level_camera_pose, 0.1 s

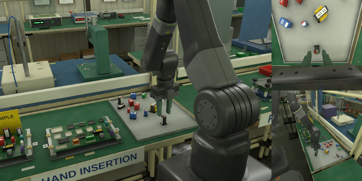R 112 525 931, 0 100 0, 89 0 46, 34. Camera 588, 0 42 91, 100 1 0
R528631483500600500589500546034

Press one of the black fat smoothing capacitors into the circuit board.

hold
